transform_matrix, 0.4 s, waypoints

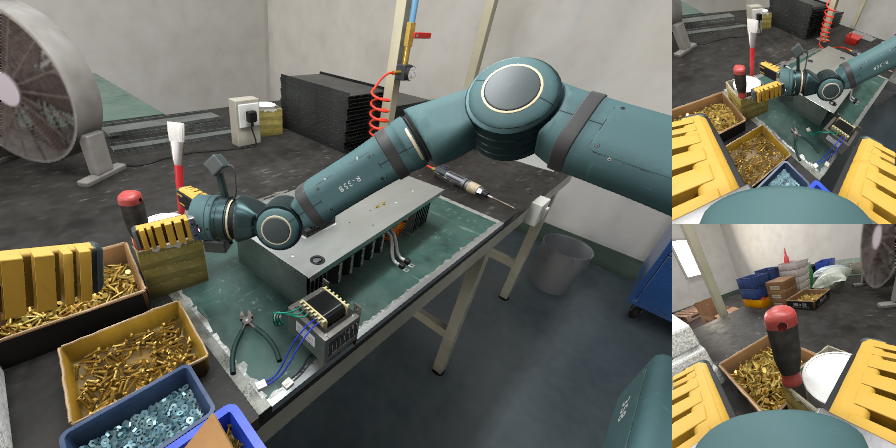R 779 142 176, 76 64 -6, 64 -76 -2, 87. L 559 300 308, 59 -73 -34, -78 -63 -2, 87. Camera 271 278 467, 58 -62 -53, -69 -72 7
right matrix: 0.058 0.644 0.763 0.779 0.027 -0.765 0.644 0.142 0.998 -0.017 -0.061 0.176; gripper: 0.087
left matrix: 0.201 -0.780 0.593 0.559 -0.275 -0.626 -0.730 0.300 0.940 -0.017 -0.340 0.308; gripper: 0.087

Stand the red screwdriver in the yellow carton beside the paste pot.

right matrix: 0.057 0.646 0.761 0.732 0.028 -0.763 0.646 0.103 0.998 -0.015 -0.061 0.231
left matrix: 0.200 -0.779 0.594 0.559 -0.275 -0.626 -0.729 0.299 0.940 -0.017 -0.340 0.309
